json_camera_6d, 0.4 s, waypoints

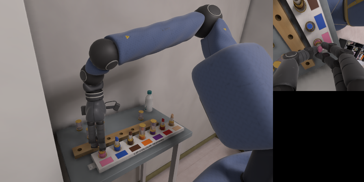R -140 198 566, 3 97 26, 13 25 -96, 0, tips 0 -13 175, 15 16 179, -15 0 174. Base. Camera 469, 2 -93 -37
{"arm": {"position": [-0.140, 0.198, 0.566], "rotation": [0.992, -0.059, 0.115, 0.127, 0.254, -0.959], "gripper": 0.000, "thumb": [0.000, -0.013, 0.175], "index": [0.015, 0.016, 0.179], "middle": [-0.015, 0.000, 0.174]}, "base": [0.000, 0.000, 0.000]}

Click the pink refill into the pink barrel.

{"arm": {"position": [-0.140, 0.208, 0.570], "rotation": [0.992, -0.058, 0.116, 0.127, 0.254, -0.959], "gripper": 0.000, "thumb": [0.000, 0.003, 0.168], "index": [0.015, -0.006, 0.169], "middle": [-0.015, -0.004, 0.172]}, "base": [0.000, 0.000, 0.000]}
